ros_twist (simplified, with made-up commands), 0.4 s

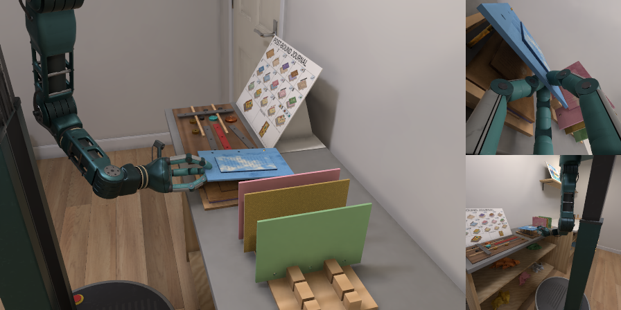R 367 -57 73, 99 -16 5, -16 -87 46, 0, tips 0 -5 151, 11 6 153, -5 3 151. Base. Camera 212 -948 630, 21 84 -49, 97 -25 0

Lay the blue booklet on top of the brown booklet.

twist: {linear: {x: 0.000, y: 0.000, z: -0.020}, angular: {x: 0.00, y: 0.00, z: 0.00}}
gripper: {position: 0.040}
thumb: {thumb_x: 0.000, thumb_y: 0.000, thumb_z: 0.000}
index: {index_x: 0.000, index_y: 0.000, index_z: 0.000}
middle: {middle_x: 0.000, middle_y: 0.000, middle_z: 0.000}
cmd_vel: {linear: {x: 0.000, y: 0.000}, angular: {z: 0.000}}
